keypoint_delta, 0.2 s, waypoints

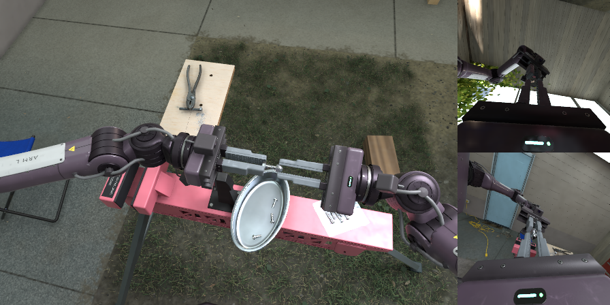R 69 509 249, -97 0 23, 20 -47 86, 12. L 23 508 260, 97 0 -23, 23 10 97, 12. Camera 878, -5 87 49, 100 6 0

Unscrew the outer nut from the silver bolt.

R499500501504500514496496480 L501500500496508485503491515
